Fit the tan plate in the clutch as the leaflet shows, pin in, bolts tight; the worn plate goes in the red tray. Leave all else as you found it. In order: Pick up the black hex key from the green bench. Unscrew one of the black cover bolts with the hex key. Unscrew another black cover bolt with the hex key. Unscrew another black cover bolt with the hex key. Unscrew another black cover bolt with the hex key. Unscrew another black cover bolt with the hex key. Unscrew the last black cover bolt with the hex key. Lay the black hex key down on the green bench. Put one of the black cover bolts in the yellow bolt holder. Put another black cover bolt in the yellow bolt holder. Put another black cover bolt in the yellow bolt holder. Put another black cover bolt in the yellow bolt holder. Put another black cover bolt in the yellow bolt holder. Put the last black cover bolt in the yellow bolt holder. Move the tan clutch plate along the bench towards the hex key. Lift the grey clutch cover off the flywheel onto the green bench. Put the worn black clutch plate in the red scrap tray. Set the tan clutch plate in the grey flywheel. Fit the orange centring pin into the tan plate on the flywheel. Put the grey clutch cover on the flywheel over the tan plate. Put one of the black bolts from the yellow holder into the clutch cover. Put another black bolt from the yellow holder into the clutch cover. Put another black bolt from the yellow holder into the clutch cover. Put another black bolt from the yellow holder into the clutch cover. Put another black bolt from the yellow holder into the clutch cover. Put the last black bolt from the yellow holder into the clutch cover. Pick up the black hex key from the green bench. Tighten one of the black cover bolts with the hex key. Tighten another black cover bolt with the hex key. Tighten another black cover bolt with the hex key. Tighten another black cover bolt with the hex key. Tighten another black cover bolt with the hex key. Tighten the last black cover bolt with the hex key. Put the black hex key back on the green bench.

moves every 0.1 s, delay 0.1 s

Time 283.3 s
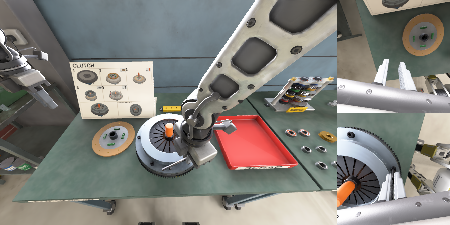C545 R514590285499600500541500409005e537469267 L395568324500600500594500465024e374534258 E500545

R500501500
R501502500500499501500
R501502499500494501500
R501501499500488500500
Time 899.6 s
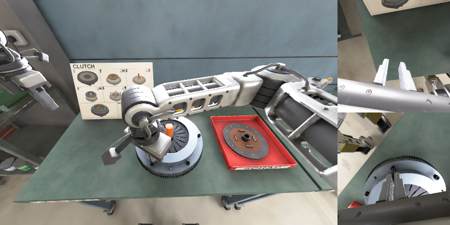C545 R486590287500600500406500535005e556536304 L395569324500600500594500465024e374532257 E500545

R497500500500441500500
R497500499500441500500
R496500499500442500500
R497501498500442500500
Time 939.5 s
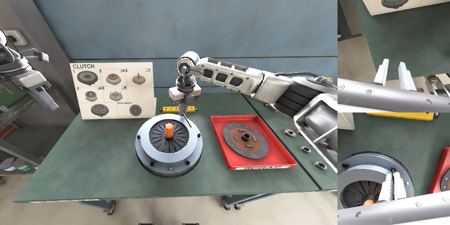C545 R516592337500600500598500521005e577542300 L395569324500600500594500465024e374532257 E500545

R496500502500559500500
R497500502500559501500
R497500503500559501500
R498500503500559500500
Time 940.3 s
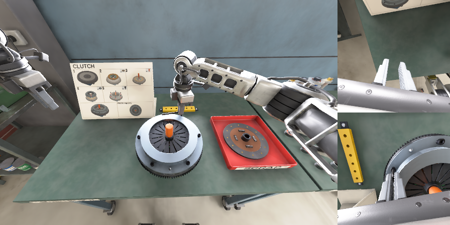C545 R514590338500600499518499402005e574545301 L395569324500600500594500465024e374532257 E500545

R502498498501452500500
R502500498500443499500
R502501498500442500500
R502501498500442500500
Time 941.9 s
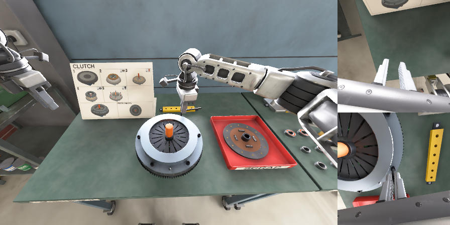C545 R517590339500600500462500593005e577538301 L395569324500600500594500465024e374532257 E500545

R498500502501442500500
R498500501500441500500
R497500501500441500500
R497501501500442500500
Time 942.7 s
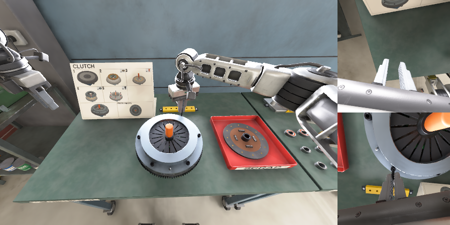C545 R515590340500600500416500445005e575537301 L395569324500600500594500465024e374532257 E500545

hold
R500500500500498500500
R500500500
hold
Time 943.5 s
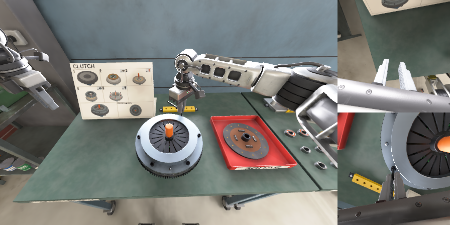C545 R514591340500600500427500432005e575537302 L395569324500600500594500465024e374532257 E500545

R500503501500506500500
hold
hold
R500499501
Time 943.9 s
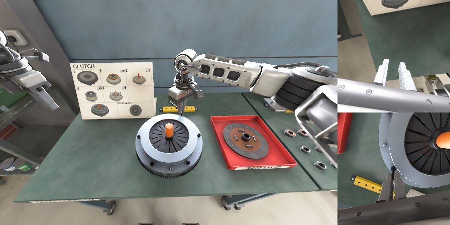C545 R514591340500600500424500436005e575537302 L395569324500600500594500465024e374532257 E500545

R500495500
R500496500500496500500
R500500500500492500500
R500502500500494500500
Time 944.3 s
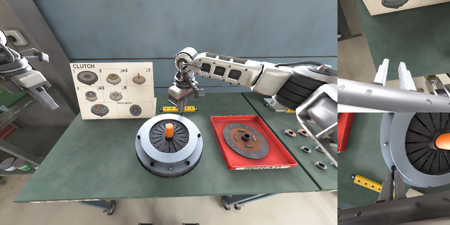C545 R514590340500600500427500431005e575536302 L395569324500600500594500465024e374532257 E500545

hold
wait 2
R500501500
R500501499
R500501499
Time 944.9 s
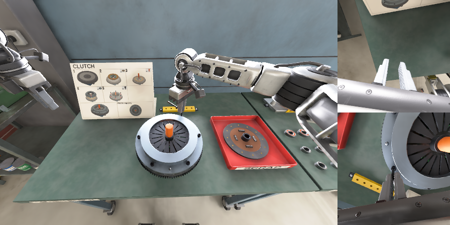C545 R514590340500600500429500430005e575536302 L395569324500600500594500465024e374532257 E500545

R500501500500501500500
R500502500500506500500
R500502500500511500500
R500501500500510500500
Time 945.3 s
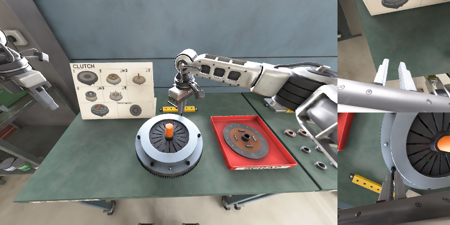C545 R514591340500600500424500435005e575537301 L395569324500600500594500465024e374532257 E500545

R500500500500507500500
R500500500500505500500
R500500500500505500500
R500500500500505500500
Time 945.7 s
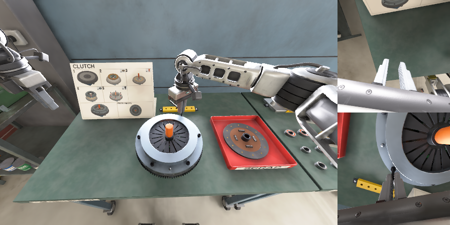C545 R515591340500600500418500442005e575537301 L395569324500600500594500465024e374532257 E500545

R500500500500505500500
R501500500500509500500
R501500500500512500500
R501500500500510500500
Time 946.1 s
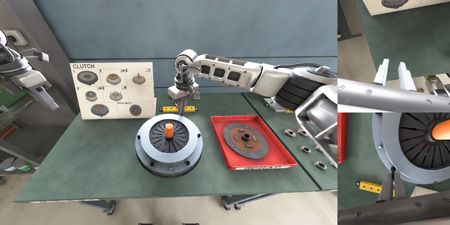C545 R515591340500600500412500453005e576537301 L395569324500600500594500465024e374532257 E500545

R500500500500507500500
R500500500500506500500
R500500500500505500500
R500500500500504500500
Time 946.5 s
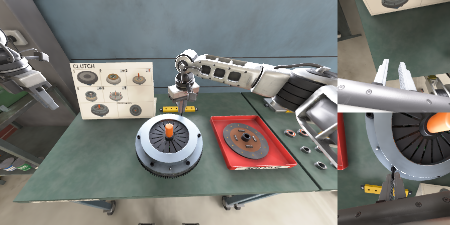C545 R515591340500600500407500463005e575537301 L395569324500600500594500465024e374532257 E500545

R501500500500505500500
R501500500500509500500
R501500500499513500500
R501500500499515500500
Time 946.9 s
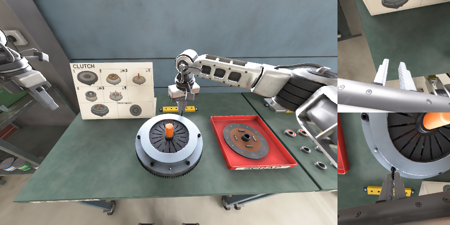C545 R515591340500600500403500474005e576537301 L395569324500600500594500465024e374532257 E500545

R501500500500515500500
R501501500500514500500
R501501500500514500500
R501501500500515500500
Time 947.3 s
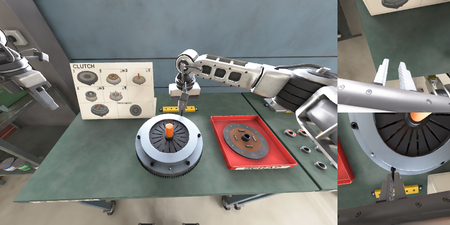C545 R515591340500600500400500496005e576538301 L395569324500600500594500465024e374532257 E500545

R501501500500515500500
R501501500500515500500
R501501499500515500500
R501501499500514500500
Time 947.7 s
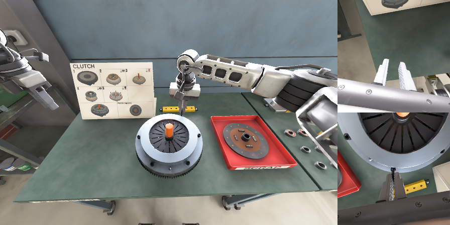C545 R516591340500600500402500519005e576538301 L395569324500600500594500465024e374532257 E500545

R501501499500514500500
R501501499500515499500
R501501499499515499500
R501500499499514500500
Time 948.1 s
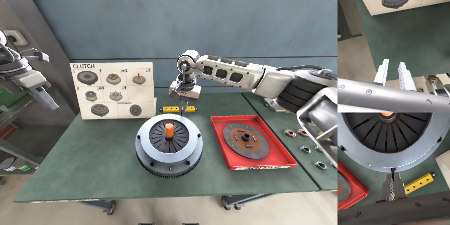C545 R516591340500600501408500538005e577538301 L395569324500600500594500465024e374532257 E500545

R501500499500514500500
R501500499500514500500
R501501499499513500500
R500501500499505500500
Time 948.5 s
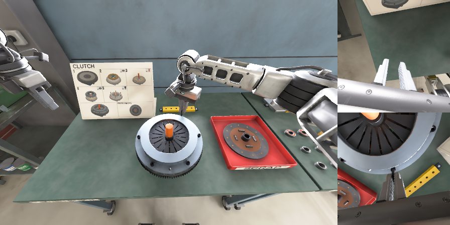C545 R516591340500600500420500559005e577539301 L395569324500600500594500465024e374532257 E500545

R500501500500496500500
R500501500500495500500
hold
hold
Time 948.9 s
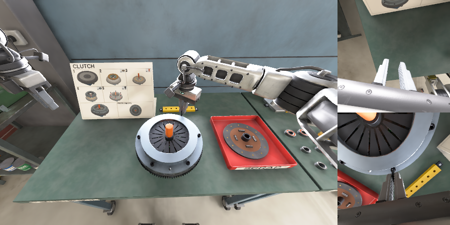C545 R516592340500600500419500558005e577539301 L395569324500600500594500465024e374532257 E500545

hold
R501500499500524500500
R501500498500548500500
R501500497500557500500
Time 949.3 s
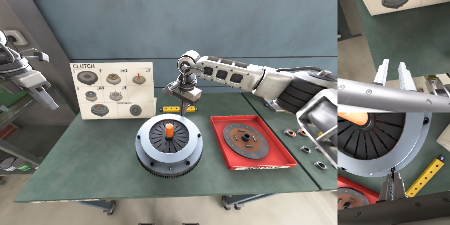C545 R517592339500600500444500583005e577539301 L395569324500600500594500465024e374532257 E500545

R500500497500558500500
R500500497499558500500
R499500497499557500500
R498500497500558500500
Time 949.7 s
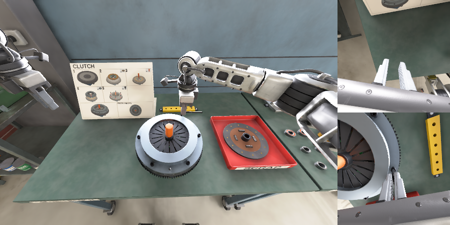C545 R517592338500600500517500599005e578540300 L395569324500600500594500465024e374532257 E500545

R497500497500558500500
R497500498500558500500
R497500499500558500500
R496500499500558501500
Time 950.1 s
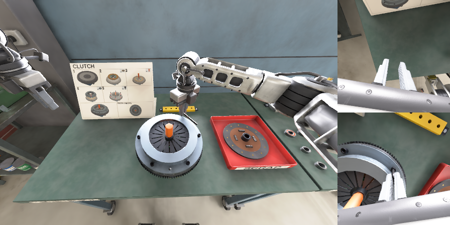C545 R516592337501600500591500540005e577542300 L395569324500600500594500465024e374532257 E500545

R496500500500558501500
R496500501500557500500
R496500502500558500500
R497500502500558500500
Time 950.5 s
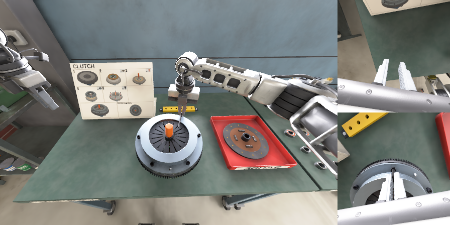C545 R515592337501600500594499466005e576543300 L395569324500600500594500465024e374532257 E500545

R497500503500558501500
R498500503501558501500
R498499503501553500500
R499495503500532500500
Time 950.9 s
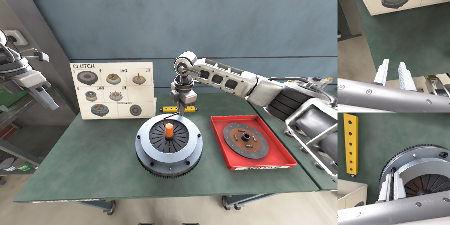C545 R514592338500600500526500403005e574546300 L395569324500600500594500465024e374532257 E500545

R500492501500505500500
R500493499501475500500
R501498497500452500500
R502500498500443500500
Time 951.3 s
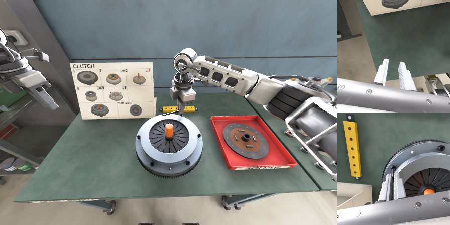C545 R514590338500600500553500415005e575544301 L395569324500600500594500465024e374532257 E500545

R503500498500442500500
R503501498500442500500
R502501499500442500500
R502500500500442500500
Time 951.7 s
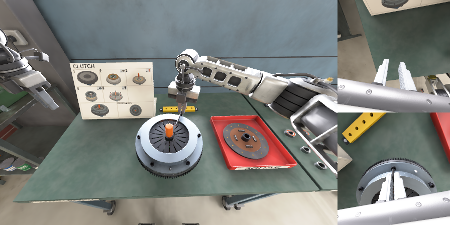C545 R515590337500600500599500486005e576542301 L395569324500600500594500465024e374532257 E500545

R503500500500442500500
R503500500500441500500
R503500501500441500500
R503500502500442500500
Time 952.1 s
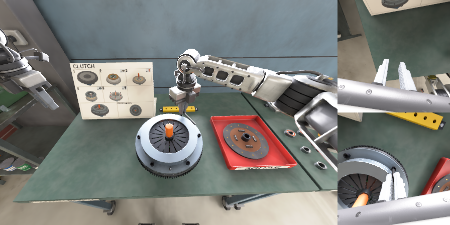C545 R516590337500600500573500568005e578541300 L395569324500600500594500465024e374532257 E500545

R502500503500442500500
R501500503500442500500
R500501503500441500500
R500501503500441500500
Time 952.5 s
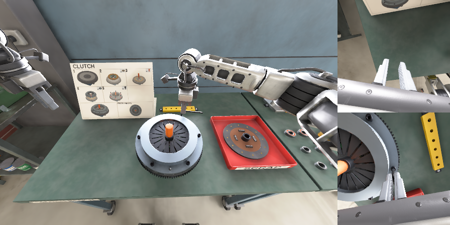C545 R517590339500600500494500600005e578539301 L395569324500600500594500465024e374532257 E500545

R500500503500442500500
R499500502500442500500
R498500502500441500500
R497500502500441500500
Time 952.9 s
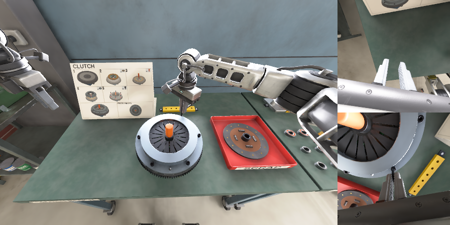C545 R516590340500600500419500559005e577538301 L395569324500600500594500465024e374532257 E500545

R497500501500442500500
R497500501500442500500
R497500500500441500500
R497501499500441500500
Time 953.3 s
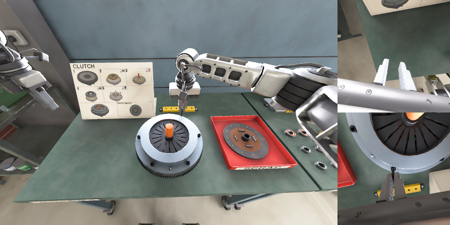C545 R515590340500600500403500475005e575537301 L395569324500600500594500465024e374532257 E500545

R497501499500446500500
R499500500500466500500
R500499500
hold
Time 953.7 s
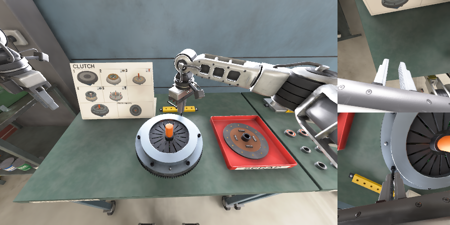C545 R514591340500600500429500430005e575537302 L395569324500600500594500465024e374532257 E500545

R500500500500500500500
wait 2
R500502500500502500500
R500503500501503500500
R500503500501505500500
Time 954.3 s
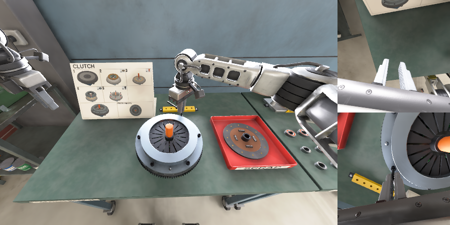C545 R514591340500600500428500431005e575537302 L395569324500600500594500465024e374532257 E500545

R501504500500509501500
R502504501500528501500
R502501501500547500500
R503500501500556500500
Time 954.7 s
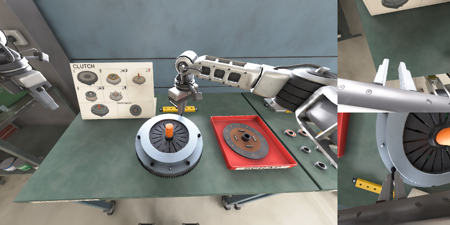C545 R515592340500600500410500456005e576538301 L395569324500600500594500465024e374532257 E500545

R503500500500558500500
R503500499500558500500
R503500499499558500500
R502500498499558500500
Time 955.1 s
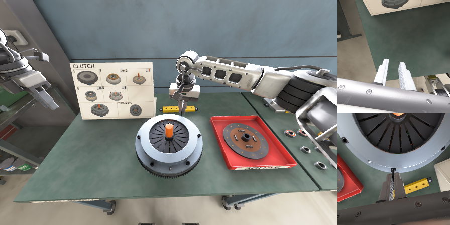C545 R516592340500600500409500541005e577539301 L395569324500600500594500465024e374532257 E500545

R502500498500558500500
R501500497500557500500
R501500497500558500500
R500500497500558500500
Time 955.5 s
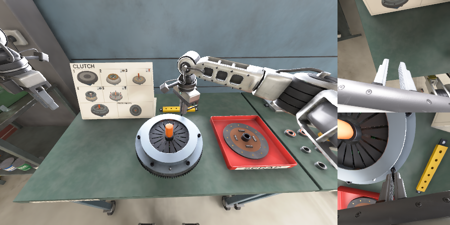C545 R517592339500600500472500596005e578540300 L395569324500600500594500465024e374532257 E500545

R499500497500558500500
R498500497500558500500
R498500497500558500500
R497500498500558501500
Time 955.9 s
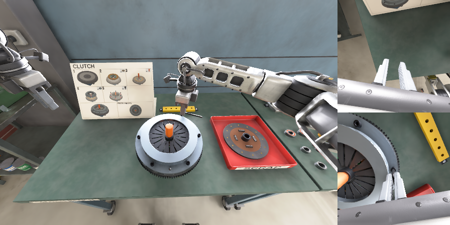C545 R517592338501600500557500582005e578542300 L395569324500600500594500465024e374532257 E500545

R497500499500558501500
R496500499500558500500
R496500500500558500500
R496500501500558501500
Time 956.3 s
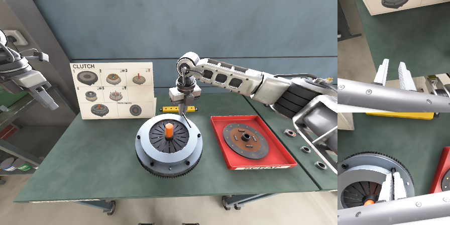C545 R515592337501600500600499509005e576543300 L395569324500600500594500465024e374532257 E500545

R497500502500558501500
R497500502500558500500e494509500
R497500503500558500500
R498500503500558501500
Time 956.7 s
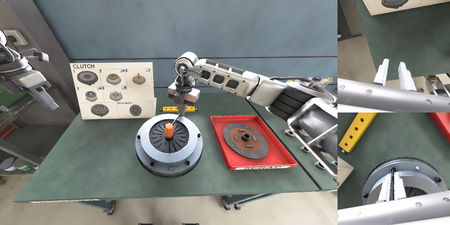C545 R514592338501600500571499429005e574547300 L395569324500600500594500465024e374532257 E500545

R499500503500554501500
R499498502500533500500
R499495501500510500500
R500493501500499500500
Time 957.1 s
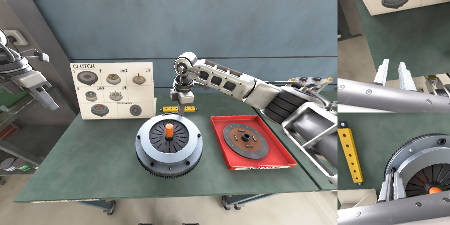C545 R514592338500600500517500401005e574548300 L395569324500600500594500465024e374532257 E500545

R500494500501488500500
R500498498500467500500
R501500497500449500500
R502500498500443500500
